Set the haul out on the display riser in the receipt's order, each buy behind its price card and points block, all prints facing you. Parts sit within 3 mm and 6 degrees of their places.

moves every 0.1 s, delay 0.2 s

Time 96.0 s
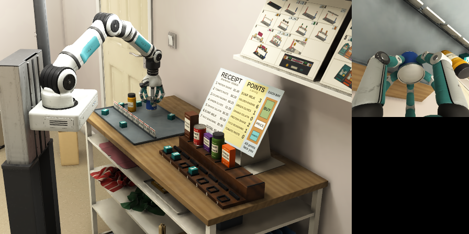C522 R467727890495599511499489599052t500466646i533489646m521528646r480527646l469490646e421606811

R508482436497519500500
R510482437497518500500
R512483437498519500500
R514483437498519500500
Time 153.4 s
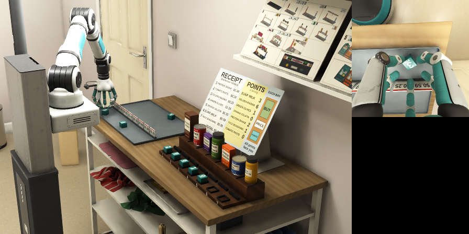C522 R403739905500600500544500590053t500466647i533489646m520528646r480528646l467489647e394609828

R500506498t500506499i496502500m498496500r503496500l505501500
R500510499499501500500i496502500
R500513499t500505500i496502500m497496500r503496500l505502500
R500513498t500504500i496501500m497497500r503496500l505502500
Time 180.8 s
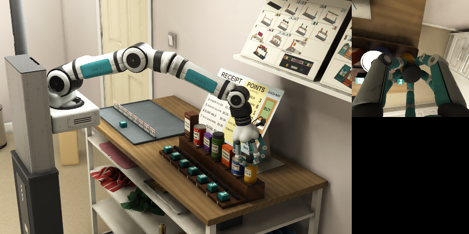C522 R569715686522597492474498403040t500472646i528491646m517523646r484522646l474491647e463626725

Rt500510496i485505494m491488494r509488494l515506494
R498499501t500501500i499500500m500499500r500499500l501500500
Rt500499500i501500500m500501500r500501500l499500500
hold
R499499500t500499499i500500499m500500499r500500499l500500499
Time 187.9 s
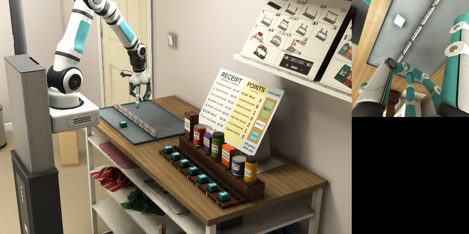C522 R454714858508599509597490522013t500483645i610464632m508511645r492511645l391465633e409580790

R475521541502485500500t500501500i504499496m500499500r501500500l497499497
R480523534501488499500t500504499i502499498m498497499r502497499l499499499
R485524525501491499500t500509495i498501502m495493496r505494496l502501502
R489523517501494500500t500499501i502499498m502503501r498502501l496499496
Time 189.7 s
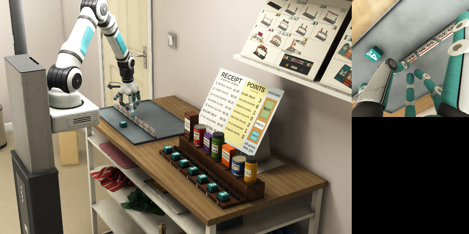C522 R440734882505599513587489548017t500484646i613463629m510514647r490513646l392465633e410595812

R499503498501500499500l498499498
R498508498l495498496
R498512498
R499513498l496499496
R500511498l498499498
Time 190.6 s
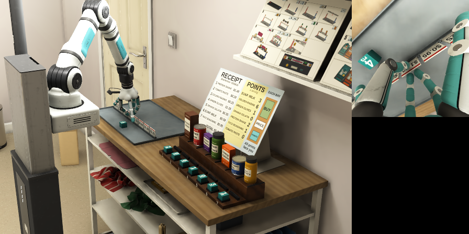C522 R439741881506599513587488548017t500484646i613463629m510514647r490513646l387463629e411598815

hold
Rt500501500m499498500r501500500
Rt500505500m497496500r503497500
Rm497496500
Rt500505500m497496500r502497500
Rt500505500m497495500r503496500
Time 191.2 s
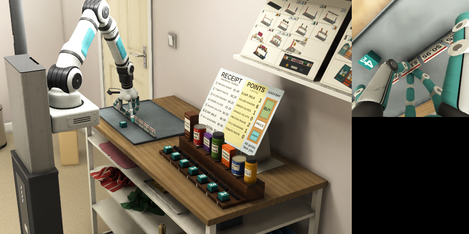C522 R439741881506599513587488548010t500487647i613463629m508511647r492511646l387463629e411598815

Rt500505500m497495499r503496500
Rt500505500m496494501r503496500
Rt500500499r505495502
Rt500503498m497497497r503498498
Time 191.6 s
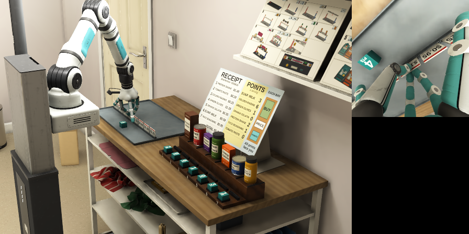C522 R439741881506599514587488548004t500492647i613463629m507508648r493508648l387463629e411598815

Rt500506496i496501503m495494494r505495495l503501502
Rt500510495i494502505m493493492r506494492l506502505
Rt500509495i494502505l506502505
Rt500509495i494502505m493491493r506493494l506502505
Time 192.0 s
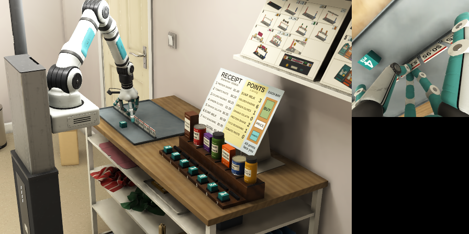C522 R439741881506599513587488548002t500492646i610464632m506507648r494507648l390464631e411598815

Rt500508496i494502505l506502505
Ri494502505m493491494l506502505
R500497499i494502504l506502504
R500494499i494502504m494492494r507492494l506502504
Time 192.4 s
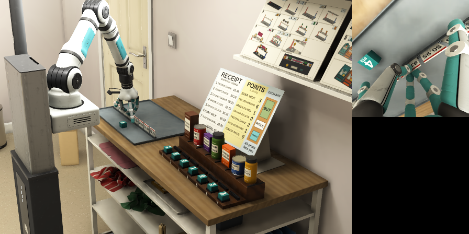C522 R439741881506599513587488548001t500493646i603466637m506507648r494508647l397466637e411598815

R500487498i494502504m493491494l506502504
R500481497i493502504l507502504
R503474494
R506471489
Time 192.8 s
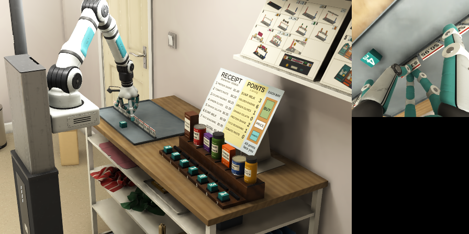C522 R439737881506599514587488548002t500493646i596469642m506507648r494508647l404468642e410596812

R512471479i497501502l504502502
R517473469
R524476460
R529479452
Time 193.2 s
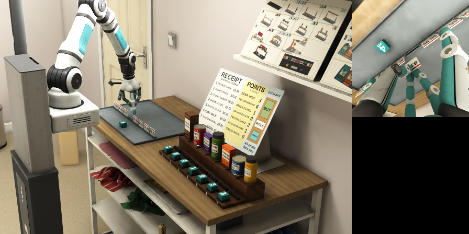C522 R444724873506599514587488548002t500493646i592470644m506507648r494508647l409470644e409587802

R531482447499501500500i501500499l502500501
R532484446
R532486445
R533487445500501500500i498501500
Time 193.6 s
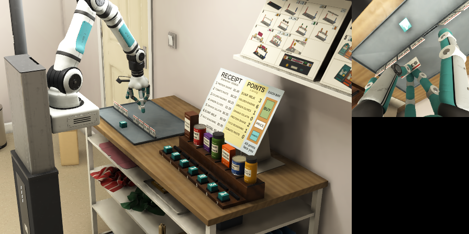C522 R458716851506599514587488548002t500493646i591470644m506507648r494508647l411471645e411580788

R533489445
R533490444499501500500
R533491444
R533493444499501499500
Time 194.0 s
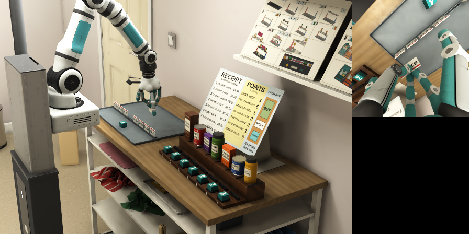C522 R473712827505599514588489547002t500493646i589471645m506507648r494508647l411471646e413576775

R533496444
R533498445499501500500
R532502448
R529507453499501500500i500500501r508493494
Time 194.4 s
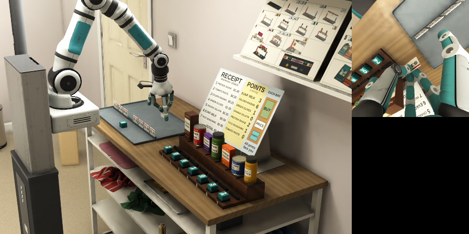C522 R488710803506599514588489546002t500493646i589471645m506507648r494508647l411471646e417576767

R523514461
R518520470
R512527479
R507532487
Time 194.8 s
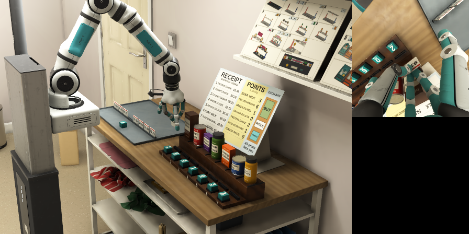C522 R498715786505599513589489545002t500493646i590471645m506507648r494508647l411471646e426580763

R503532493
R501528496
R500521498
R499515499
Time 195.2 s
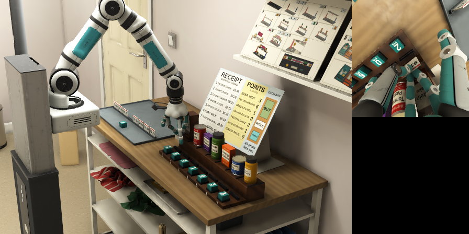C522 R501729782505599513589489545002t500493646i589471645m506507648r494508647l411471646e437586763

R499507500
R499502500
hold
hold
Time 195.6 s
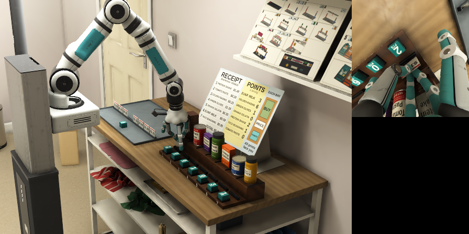C522 R501734782506599513589489545002t500493646i589471645m506507648r494508647l411471646e439588764

R498500499499504500500
R497501498499508500500
R497503499499506500500
R498504499499503500500
R499505499
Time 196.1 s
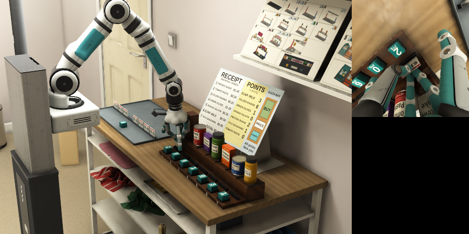C522 R500734782507599511592490539002t500493646i589471645m506507648r494508647l411471646e439588764

R499505499
R499504499
R499503499501499499500
R499502499503497496500
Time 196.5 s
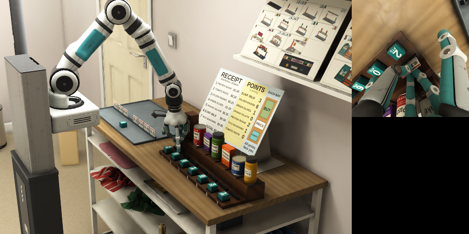C522 R500737782507599510592490537002t500493646i589471645m506507648r494508647l411471646e441589765

R499500499505494492500
R500499499505494492500
R500500499503497495500t500507496r506492495l500501500
hold
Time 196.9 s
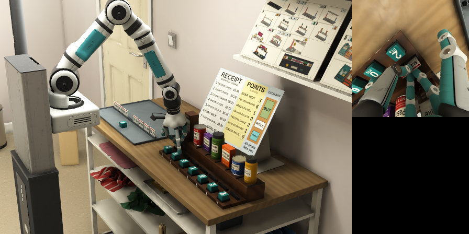C522 R500737782513598516589481542002t500494646i589471645m506507648r494508647l411470645e440588763

hold
hold
hold
hold
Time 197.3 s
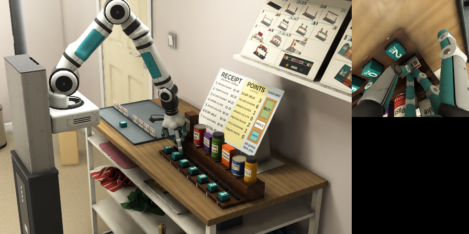C522 R500738782516597517588478543002t500493646i589471645m506508648r494508647l410471645e440588763

Rt500504498m497495497r503496497
Rt500501500m500499500r500499500l500499500
Rt500499500m500501500r500501500l500499500
Rm500501500r500501500l501500500
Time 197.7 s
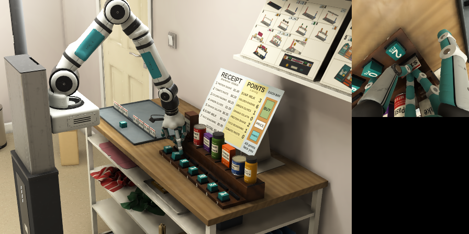C522 R500738782516597517588478543003t500493647i589471645m507508648r493508648l410471645e440588763

Rt500499499m500501499r500501499l500501500
Rt500499499m501501499r499501499
Rt500495499i502499499m503503499r498503499l499500500
Rt500493500i512496493m502503499l491497495
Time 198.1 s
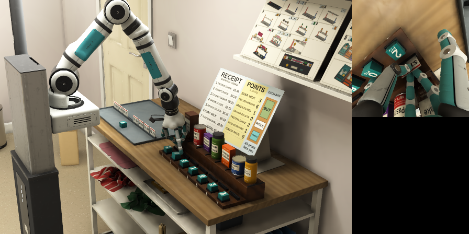C522 R500738782516597517588478543006t500491646i589471645m507510648r493510648l410471645e440588763

Rt500495501i516495490r499502500l490496494
Ri517494489m500501499l480493486
R499494499i512496491l484494488
R499486500500500500500i509497493r500499500
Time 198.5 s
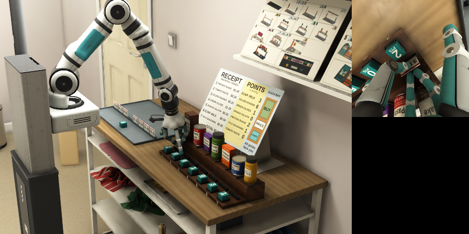C522 R500738782516597518588478543014t500485647i603467637m509512647r491512647l399467639e440589763

R498477501
R496468504i504499497
R493463509l499500499
R489462515499500501500
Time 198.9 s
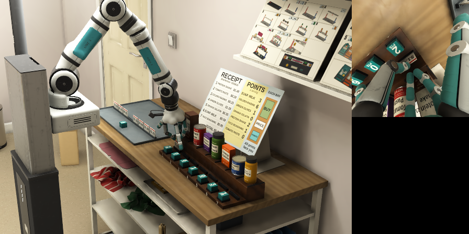C522 R500728783516597518588478543013t500486647i612464630m509512646r491512647l388463630e433583762

R485466522498499501500
R482474529498499501500i502499498
R477485537498499501500
R471494544497499502500
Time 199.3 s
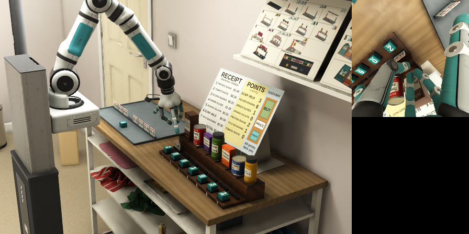C522 R493714792515598515587480544013t500486647i611464631m509512646r491511647l387463629e419576764

R468503549497499502500i501500499
R467512551498499502500
R468519549498499502500
R470522546498499501500
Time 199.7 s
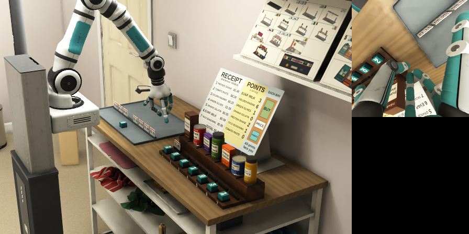C522 R480715814513599511587484546013t500486647i613463629m509512646r491511647l387463629e415576772

R473523541498499501500
R477523535
R481521528499499501500
R485518521
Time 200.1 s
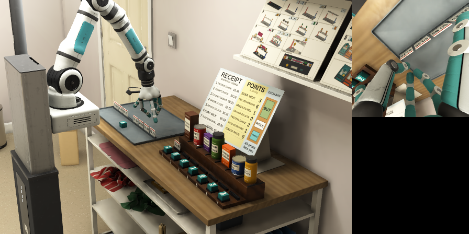C522 R468725832511599507587487548013t500486647i613463629m509512646r491511647l387463629e417581786

R489516515500500501500
R493513510
R496508505
R498502501
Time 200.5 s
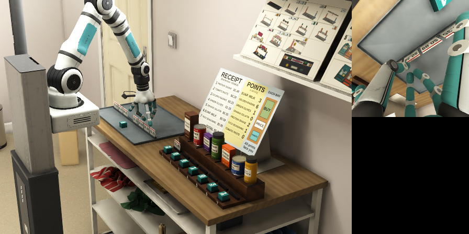C522 R463733840510599505587489548013t500486647i613463629m509512646r491511647l387463629e419586794

R499499499
hold
hold
R500503498t500498500m501501500r499502500
R501508498500499501500
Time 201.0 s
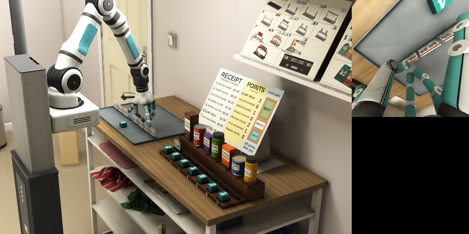C522 R462734841510599506587488548013t500486647i613463629m509512646r491511647l387463629e419586794

R501512499
R500514499
R499511498
R499508498
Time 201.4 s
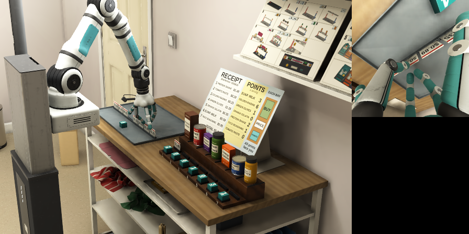C522 R463738841509599506586489549016t500484647i613463629m510513646r490513647l387463629e422589797

hold
hold
hold
hold
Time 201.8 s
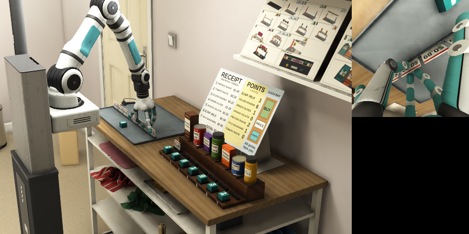C522 R463741840509599506586489549017t500484647i613463629m510513646r490513647l387463629e423591798

Rt500504500m498498500r503496500
Rt500506500m497496500r504495500
Rr504495499
Rt500506500m497496500r504494499
Rt500506500m497496500r504494501
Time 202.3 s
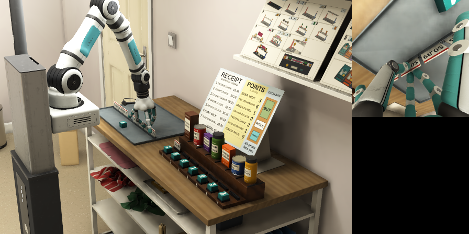C522 R462741840509599506586489549008t500488647i613463629m508510647r493510647l387463629e423591798

Rt500506500m496496500r505495502
Rt500500499m495494501r502498499
Rt500503498i499500500m496496499r505495496
Rt500507496i497501503m496495495r506492494l502501502
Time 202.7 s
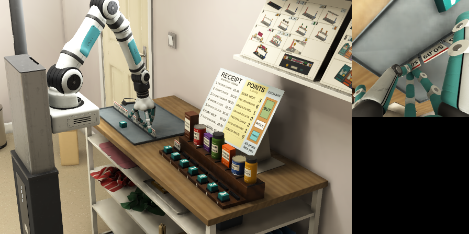C522 R463741840509599506586489549003t500492648i613463629m507508649r494508651l387463629e423591798

R500500499t500511494i494502505m494494492r508491493l506502505
Rt500511494i494502505m494493493r508490494
Ri494502505r508490493l506502505
R499498498i494502505l506502505
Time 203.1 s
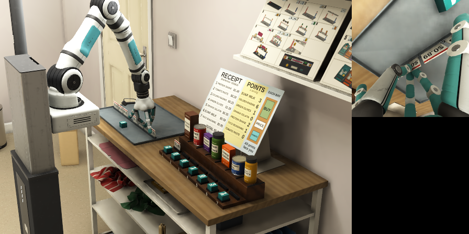C522 R463741840509599506586489549001t500493647i608465633m507508648r494507649l392465633e423591798

R499496498i494502505l506502505
R500491499i494502504l506502504
R500484499i494502504l506502504
R501477496i493502504l507502504
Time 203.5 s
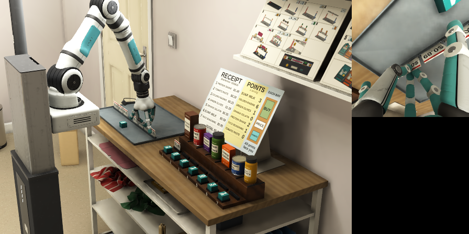C522 R463740840509599506586489549001t500493647i602467638m507507648r495507649l398467638e423590797

R503471492i493502504m493493495l507502504
R508468485l507502504
R514470476500501500500i495502503l507502503
R521474465
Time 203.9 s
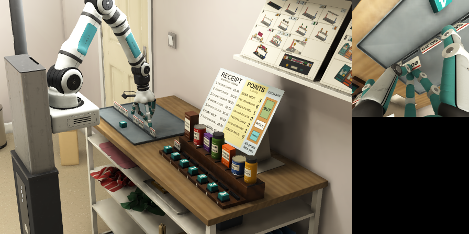C522 R464728837509599506586489549001t500493647i594469643m507508648r495507649l406469643e418583789

R527477455
R530480449499501500500
R532482446
R533485445500501499500
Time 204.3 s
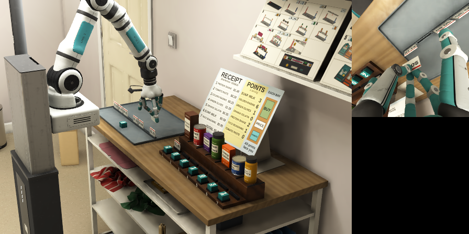C522 R476718819509599506587489548001t500493647i591471645m507508648r495507649l411471644e417578777

R533487444500501499500
R533489443499501500500
R534492444499501500500
R532497446
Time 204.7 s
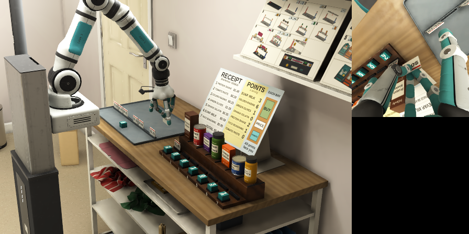C522 R491712795509599506588489547001t500493647i591471645m507508648r495507649l411471644e419576766

R530501450499501499500
R526506457i499500500m494494495r508489493l500500501
R521513465499501499500
R515521474
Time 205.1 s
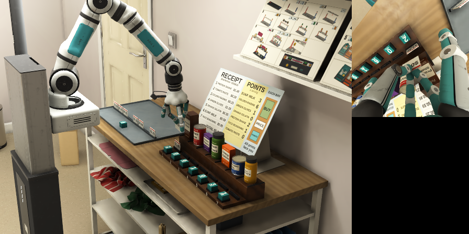C522 R504712774510599506588489546001t500493647i591471645m507508648r495507649l411471645e426579760

R510529482
R506532489
R502531495
R499525498
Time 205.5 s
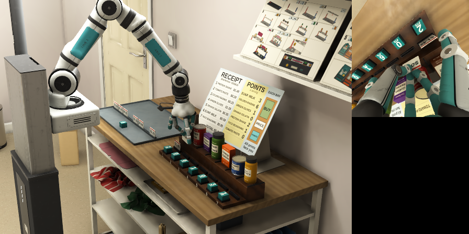C522 R509724765510599505588489546001t500493647i590471645m507508647r495507649l411471645e436585757

R499518499
R499511500i499500500r509489492
hold
R499500500
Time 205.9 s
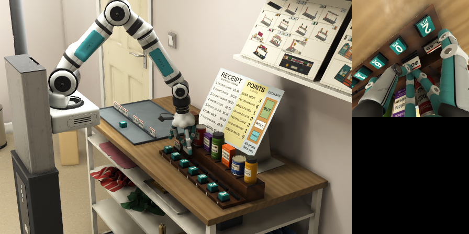C522 R510733765510599505588489546001t500493647i590471645m507508647r495507649l411471645e442590758

Rm493493495
hold
hold
hold
hold
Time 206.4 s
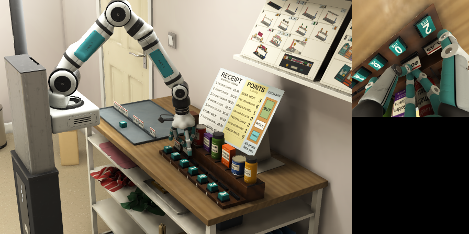C522 R510734765510599505588489546001t500493647i589471645m507508648r495507649l411471645e442590758

R498499500
hold
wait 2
R499500499499499500500r509488491
R498501499497498499500
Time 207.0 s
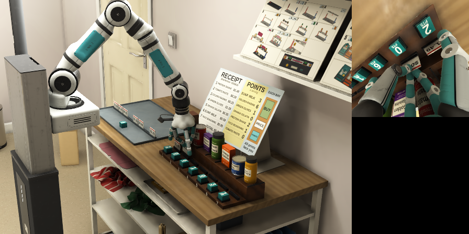C522 R509734765510599505588489546001t500493647i589471645m507508648r495507649l411471645e442590758

R498502499
R498502500499500499500
R498504499
R499505500
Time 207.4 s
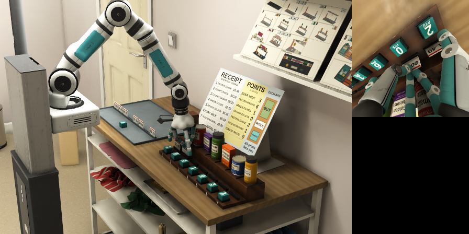C522 R509735765511599502587489547001t500493647i589471645m507508648r495506649l411471645e442590758

R499506500
R499506500501500499500
R498507499505501497500
R497508498508502494500t501508496m494492494r508487492
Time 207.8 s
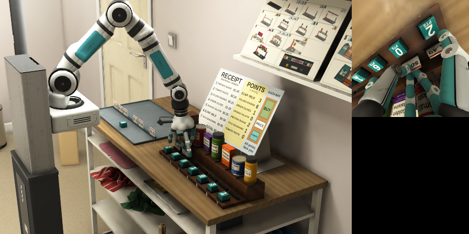C522 R509736765513599503587488547001t500494646i589471645m506508648r495507649l411471645e443591759

R497507498506502495500
hold
hold
hold
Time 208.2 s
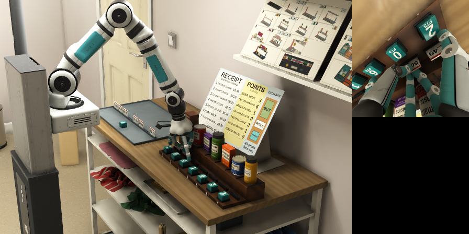C522 R509739765518598510587479544001t500493647i589471645m507508647r495507649l411471645e443591756

Rt500505497m496496497r505493495
Rt500501500m499500500r500499500
Rt500499500m500501500r499501499
hold
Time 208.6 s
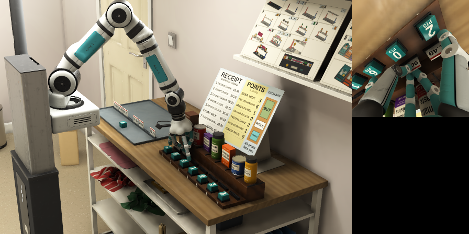C522 R509739765518598510587479544002t500493647i589471645m507508648r494507650l411471645e443591756

Rt500499499m501500499r500501498
Rt500499500m501501500r500501499
Rt500495499i502499499m502503499r498503499l498500499
Rt500493499i511496494m502504499r497504499l488496493
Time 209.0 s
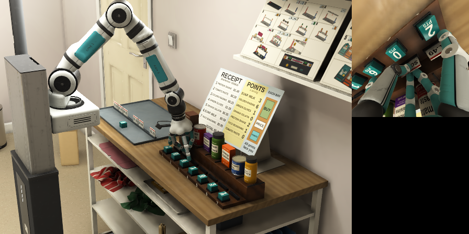C522 R509738765518598510587479544006t500491647i589471645m508509648r493509649l411471645e443591756

Rt500495499i513496492m501502499l484495490
Rt500498500i516495490m500501500r499502499l483494488
R499496499i514496490r500500499l488496491
R499488499i511497492l491497493
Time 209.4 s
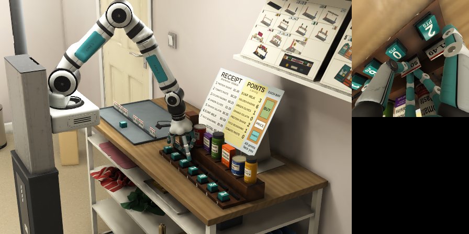C522 R509738765518598510587479544014t500485646i601467638m510512647r491512647l397467637e443591756

R499478500l494498495
R498469501i504499497
R496464505i502499498
R494463510
